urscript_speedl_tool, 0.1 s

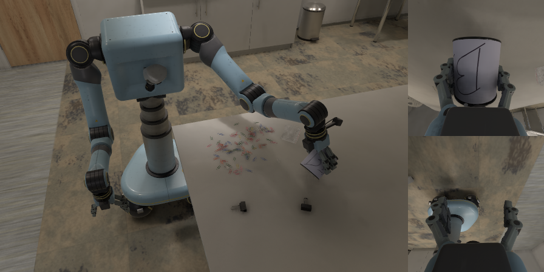R -388 1029 694, -4 99 12, -97 0 -25, 104. L 399 811 740, 32 95 -2, -42 16 89, 79. Camera 1614, -1 67 74, 100 2 0

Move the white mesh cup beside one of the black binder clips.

speedl(in_tool([0.000, 0.000, 0.000, 0.00, 0.00, 0.00]), a=5) # right
rq_move(0) # right
speedl(in_tool([-0.023, 0.030, 0.002, -0.08, -0.67, 0.10]), a=5) # left
rq_move(89) # left
